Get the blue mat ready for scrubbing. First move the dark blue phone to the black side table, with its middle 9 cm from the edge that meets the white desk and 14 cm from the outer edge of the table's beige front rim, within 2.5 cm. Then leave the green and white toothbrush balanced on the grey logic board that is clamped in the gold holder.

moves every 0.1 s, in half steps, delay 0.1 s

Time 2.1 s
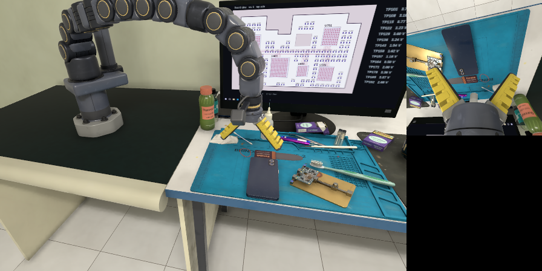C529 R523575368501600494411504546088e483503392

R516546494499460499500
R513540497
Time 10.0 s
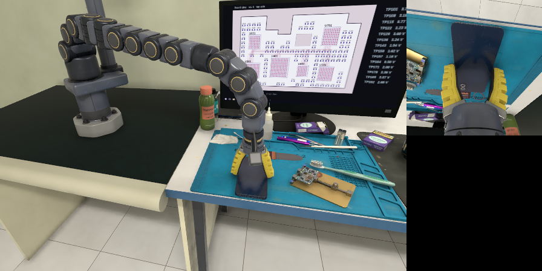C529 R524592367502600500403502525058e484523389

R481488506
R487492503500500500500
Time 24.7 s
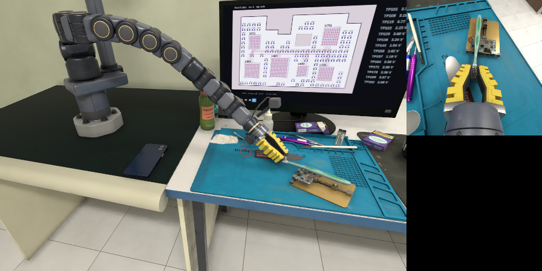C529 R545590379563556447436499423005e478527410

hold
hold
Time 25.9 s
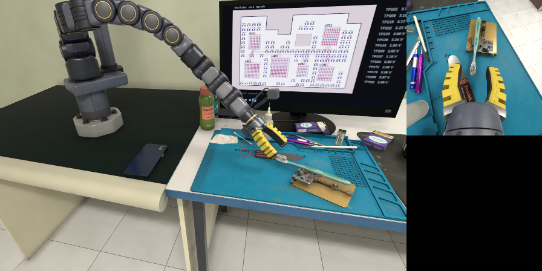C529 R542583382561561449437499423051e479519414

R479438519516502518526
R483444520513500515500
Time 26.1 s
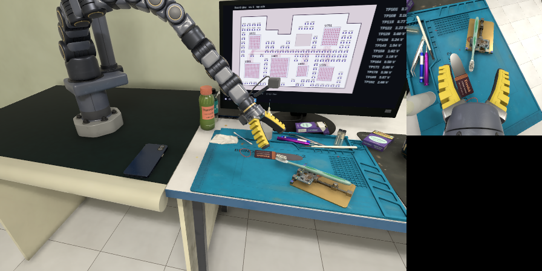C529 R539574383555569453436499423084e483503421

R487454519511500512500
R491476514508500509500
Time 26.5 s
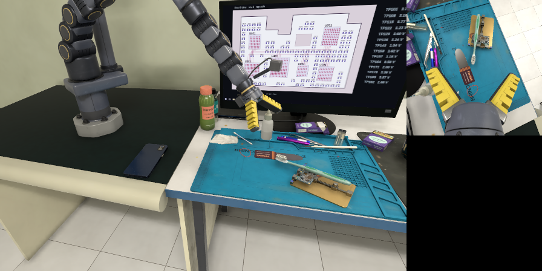C529 R537568386551574457436500423088e484493422

hold
hold
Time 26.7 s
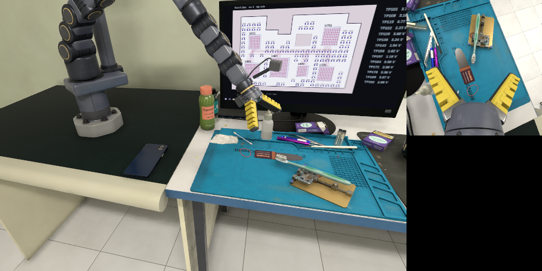C529 R537568386552574457436500423088e484493422

hold
hold
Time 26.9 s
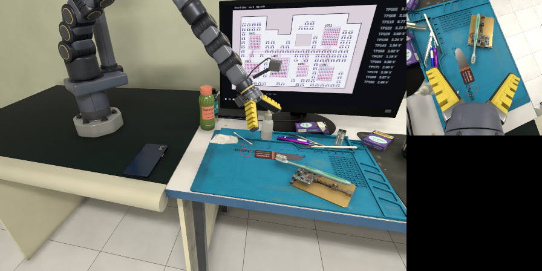C529 R537568386552574457436500423088e484493422

hold
hold
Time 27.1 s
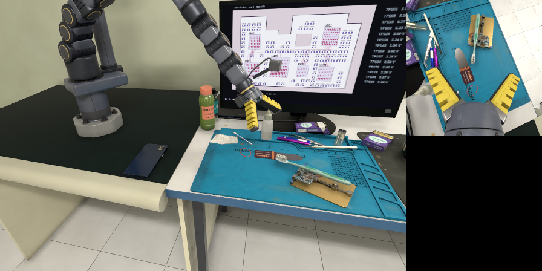C529 R537568386552574457436500423088e484493422

hold
hold
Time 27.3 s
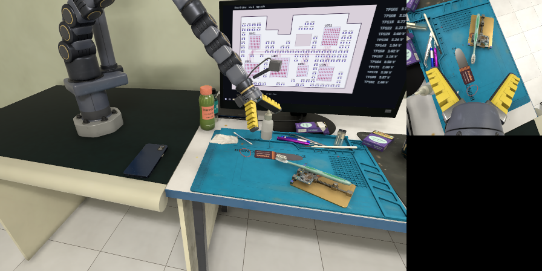C529 R537568386552574457436500423088e484493422

hold
hold
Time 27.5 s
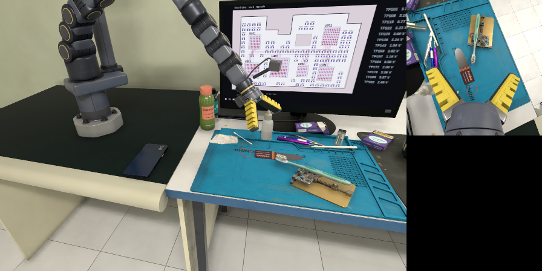C529 R537568386552574457436500423088e484493422

done
